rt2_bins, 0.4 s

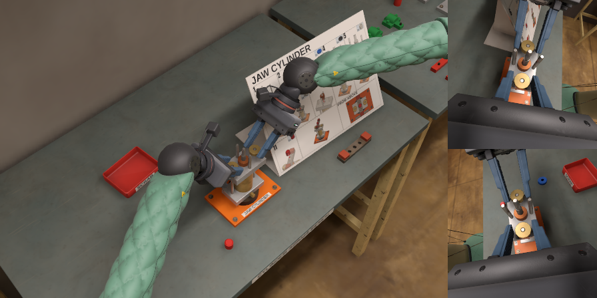R 701 -160 1029, 12 70 -71, 99 -17 0, 35. L 715 -83 1029, -12 -70 -71, -99 17 0, 34. Base. Camera 257 503 2060, 39 -47 -79, -79 -61 -2

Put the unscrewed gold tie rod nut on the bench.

0 128 128 128 128 128 128 254 128 128 129 128 128 128 255 128 128 128
